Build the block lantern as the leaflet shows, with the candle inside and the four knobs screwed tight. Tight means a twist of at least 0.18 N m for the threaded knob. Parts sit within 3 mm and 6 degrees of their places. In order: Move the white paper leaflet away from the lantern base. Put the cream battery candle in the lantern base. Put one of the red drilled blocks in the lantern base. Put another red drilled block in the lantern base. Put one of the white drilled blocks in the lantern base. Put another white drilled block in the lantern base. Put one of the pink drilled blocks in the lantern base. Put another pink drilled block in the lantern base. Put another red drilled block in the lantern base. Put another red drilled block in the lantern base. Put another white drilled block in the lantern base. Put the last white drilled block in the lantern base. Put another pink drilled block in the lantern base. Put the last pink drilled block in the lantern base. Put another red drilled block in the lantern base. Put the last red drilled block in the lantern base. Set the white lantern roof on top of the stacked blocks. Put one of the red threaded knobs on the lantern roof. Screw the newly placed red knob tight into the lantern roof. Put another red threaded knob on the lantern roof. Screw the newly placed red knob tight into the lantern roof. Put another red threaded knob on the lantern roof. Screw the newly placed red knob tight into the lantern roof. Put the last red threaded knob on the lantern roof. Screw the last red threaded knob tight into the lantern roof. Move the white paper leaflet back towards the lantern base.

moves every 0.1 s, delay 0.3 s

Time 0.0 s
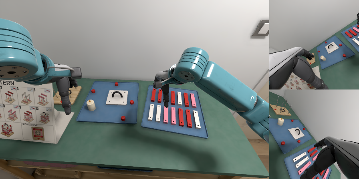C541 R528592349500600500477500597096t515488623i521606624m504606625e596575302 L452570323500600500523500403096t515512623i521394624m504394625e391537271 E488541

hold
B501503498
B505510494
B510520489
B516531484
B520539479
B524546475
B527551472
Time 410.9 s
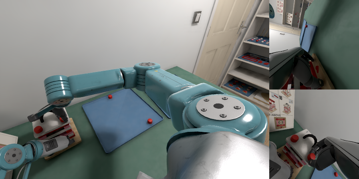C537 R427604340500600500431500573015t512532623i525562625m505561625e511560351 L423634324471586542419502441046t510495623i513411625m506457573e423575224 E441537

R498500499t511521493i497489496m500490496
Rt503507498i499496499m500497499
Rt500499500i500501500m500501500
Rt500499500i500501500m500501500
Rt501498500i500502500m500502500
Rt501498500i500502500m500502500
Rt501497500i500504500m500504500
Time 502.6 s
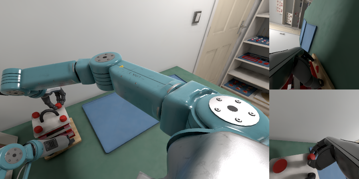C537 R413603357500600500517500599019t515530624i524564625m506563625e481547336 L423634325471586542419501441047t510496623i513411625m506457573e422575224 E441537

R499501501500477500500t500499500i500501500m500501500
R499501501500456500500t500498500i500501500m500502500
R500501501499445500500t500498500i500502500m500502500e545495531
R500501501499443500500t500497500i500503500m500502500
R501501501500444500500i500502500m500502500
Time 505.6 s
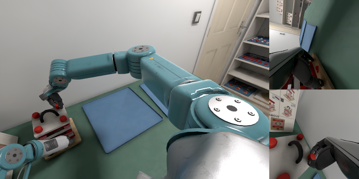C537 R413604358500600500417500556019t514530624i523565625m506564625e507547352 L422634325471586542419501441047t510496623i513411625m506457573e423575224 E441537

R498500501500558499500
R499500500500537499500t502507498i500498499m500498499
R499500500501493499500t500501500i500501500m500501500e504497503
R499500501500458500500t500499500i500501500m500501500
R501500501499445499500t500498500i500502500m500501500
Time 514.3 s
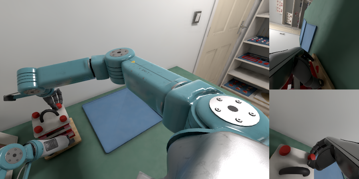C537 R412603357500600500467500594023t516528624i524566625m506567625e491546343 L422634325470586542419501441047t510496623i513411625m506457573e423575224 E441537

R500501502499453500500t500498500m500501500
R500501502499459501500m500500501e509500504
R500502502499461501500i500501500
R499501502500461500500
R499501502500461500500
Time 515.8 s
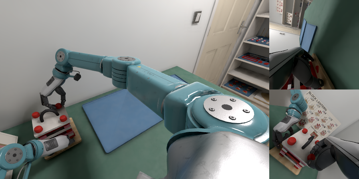C537 R413603358500600500417500444019t515530624i523564624m506564624e494552344 L423634324470586542419501441047t510496623i513411625m506457573e422575224 E441537

R499501500500539500500
R499500499500541501500t502510497e510484505
R500500499499541501500t502511497i499496500m499494498
R499500500499542501500
R499501500500547500500e483494494
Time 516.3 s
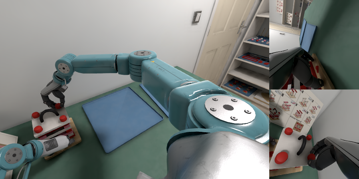C537 R413603358501600501400501498019t514530624i524564624m507564624e507550352 L423634325471586542419501441047t510496623i513411625m506457573e422575224 E441537

R498500500500553500500
R498500500500556500500
R498500500500557499500e456501476
R498500500500558499500t503509498
R499500500500550499500t502507499i500497499m500496499
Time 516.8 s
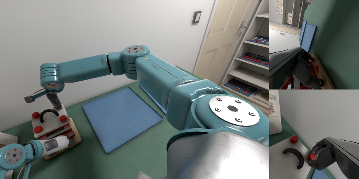C537 R413603357500600500431500573018t514531624i524564625m506564625e502546350 L422634325471586542419501441047t510496623i513411625m506457573e423575224 E441537

R499500500500511499500t501503500i500499500m500499500
R500500500501469499500t500500499i500501500m500501500e523495518
R500500501500448500500t500499500i500502500m500501500
R500501500500444499500t500498500i500502500m500502500
R500501501500444499500i500502500m500502500e540498520
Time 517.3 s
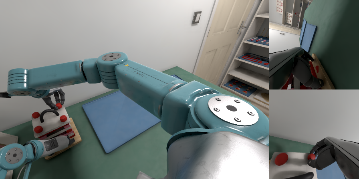C537 R413603357500600500494500600019t515530624i524564625m505564625e485548339 L423634325470586542420501441047t510495623i513411625m506457573e423575224 E441537

R501501501499445500500t500498499
R500500502499450500500m500501499e523496509
R500501502499457500500t500499500
R499500503500460500500
R499501503500461500500t500499501i500501500
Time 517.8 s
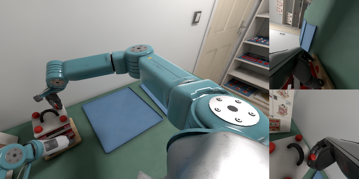C537 R413604357500600500413500549024t515528624i524567625m505567625e505546351 L422634325470586542419501441047t510496623i513411625m506457573e423575224 E441537

R499501502499461500500m501500501
R499501501500461500500t501502500i500497500m501499501
R499501501500465501500t501504500i500496500m501497501
R499501501500468500500t501502500i500499500m501500500
R499501501500470500500t500506499i500499500m500498499
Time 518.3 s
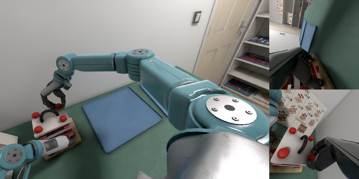C537 R413603358501600500402501478026t515526624i524568625m506568625e506549351 L422634325471586542419501441047t510496623i513411625m506457573e423575224 E441537

R499501500500478500500t500510497i499497499m500497498
R499501501500499500500t501513496i499495498m499495498
R499501501501519499500
R500500500501528499500t501512497i500496499m500496499
R499500500500531500500i499495499
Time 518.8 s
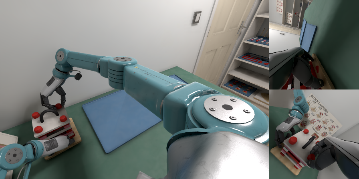C537 R413603358499600499424499435020t515530624i523564625m507565624e491552343 L423634325470586542419501441047t510496623i513411625m506457573e423575224 E441537

R499500500500535500500
R499500500500539500500i499495499
R499500500500541501500
R499500500499540501500e505485503
R499501500499540501500
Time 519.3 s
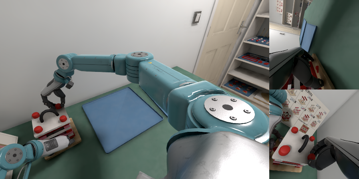C537 R413604358501600501401501485018t515531624i523564625m507564624e505551351 L422634325470586542419501441047t510496624i513411625m506457573e423575224 E441537

R499500500500543500500
R499500500500548500500
R498501500500552500500e469497487
R498500501500556500500
R498500501500558500500
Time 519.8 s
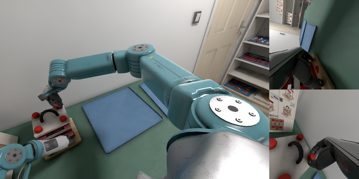C537 R413604357500600500418500557018t515531624i524564625m507564625e506545352 L422634325471586542419501441047t510496623i513411625m506457573e423575224 E441537

R499500501500558499500e452504467
R500500500500537499500t502506498i500497499m500498499
R500500500500493499500t500501500i500500499m500499500
R500500501500458499500t500499500i500501500m500501500
R501500501500445500500t500498500i500502500m500502500e543495528
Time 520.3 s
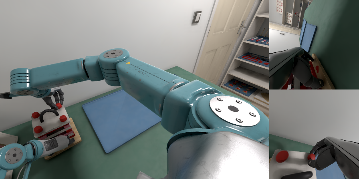C537 R412603357499600500495500600018t514531624i524564625m507564624e487546340 L423634325470586542420501441047t510496623i513411625m506457573e422575224 E441537

R500501500500444500500t500498500m500503500
R500501501499444499500i500502500
R501502502499447499500i500501500e529500512
R500501502499454500500e518497507
R500501502499459500500t500498500
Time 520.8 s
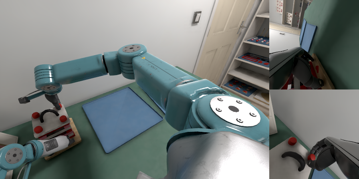C537 R412603357500600501439499580023t514528624i524566625m507567625e500545349 L422634325470586542419501441047t510496623i513411625m506457573e423575224 E441537

R499501502499461500500
R499501502499461500500i500501500
R499501502500460500500
R499501502500462501500t501504500i500496500m500496500
R499501501500466501500i500496500e474514487
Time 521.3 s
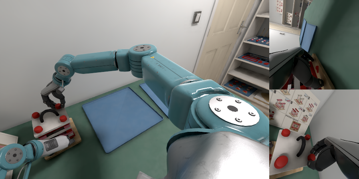C537 R413603357501600500400501501026t514526624i524567625m507568625e508546352 L422634325470586542419501441047t510496623i513411625m506457573e423575224 E441537

R499501500500470500500
R499502501500471499500i500501500m500501500
R499501501500485500500t500507498i499499499m500498499
R499501500501508500500t501512496i499496498m500496498
R500501501501524499500i499496499
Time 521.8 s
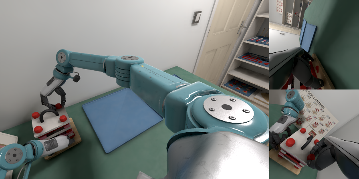C537 R413603358500600500419500442021t515528624i524565625m507565625e496552346 L422634325470586542420501441047t510496623i513411625m506457573e423575224 E441537

R500500500500529500500t501512497i500495499m500496499
R499500500500533500500t501510498m499495499
R499500500500538500500
R500500500499540500500t502511497e519486509
R500501500499540501500t502512497m500494498
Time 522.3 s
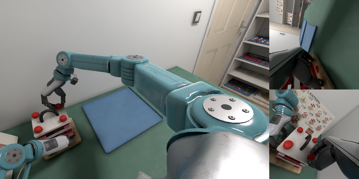C537 R413603358500600501407501464019t515531624i524564624m507564624e500553348 L423634325471586542420501441047t510496623i513411625m506457573e423575224 E441537

R499501500499540501500e502485502
R499500500499541500500
R499500500500546500500
R498501500500552500500
R498500500500556500500
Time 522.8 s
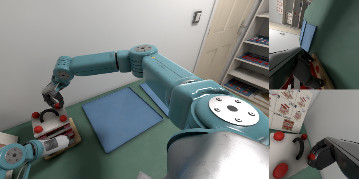C537 R413603357500600500406500534018t515531624i524564625m506564625e508546352 L423633325470586542419501441047t510496623i513411625m506457573e422575224 E441537

R499500500500557500500e457500477
R499500501500558500500t502510497i499495499
R499500501500556499500
R499500500500537499500i499496499m500495498
R500500499500515499500t502510497
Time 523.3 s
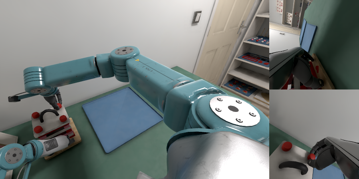C537 R413603357499600500474500596018t515531624i524564625m506564625e494546346 L423634325470586542419501441047t511496624i513411625m506457573e422575224 E441537

Ri499497499
Rt502509498
Ri499496499
Rt502510498i499495499
Rt501508498i499496499m500496498
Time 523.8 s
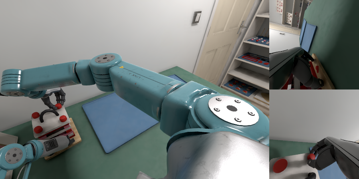C537 R413603357499600500517500599018t515531624i524564625m506564625e481547336 L423634325471586542419501441047t511496623i513411625m506457573e423575224 E441537

R499501500t500503499i500498499m500498499
R499501500500498500500t500499500i500501500m500501500
R499501501500480500500t500498500m500501500e517495515
R499501501500458500500t500498500i500502500m500502500
R501501501499446500500t500497500i500502500m500502500
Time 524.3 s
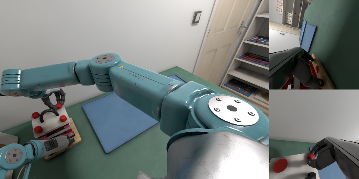C537 R412603357500600500517500599019t516530624i524564625m507565625e481547335 L423634325470586542419501441047t511496623i513411625m506457573e423575224 E441537

R501501501499443500500e546496528
R500501501500443500500t500499500
R500501501500445500500t500499500
R500501501499450500500e523499509
R500501502499456500500t500499500
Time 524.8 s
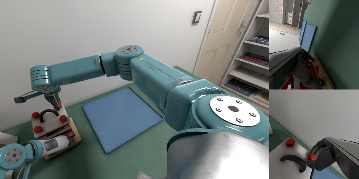C537 R413603357500600500448500585025t516527624i524567625m507568625e497545348 L422634325470586542419501441047t510496623i513411625m506457573e422575224 E441537

R500501503499460501500
R499501503499461501500i500501500
R499500503500461500500
R498501501501461500500t500502500i500498500m500497500
R499501501500465500500t500501500i500499500m500499500
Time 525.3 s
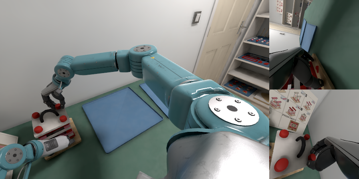C537 R413604357501600500401501514026t516526624i524567625m506568625e508546352 L422634325470586542419501441047t510496623i513411625m506457573e423575224 E441537

R499501501500469500500t500506499i500498500m500498499e472511485
R499501501500471500500t499503500i500497500m500497500
R500503500500475500500t500503500i500499500m500498500
R499500500500494500500t500507498i499497499m500497499
R499500501501515499500t501512497i499496499m500495498
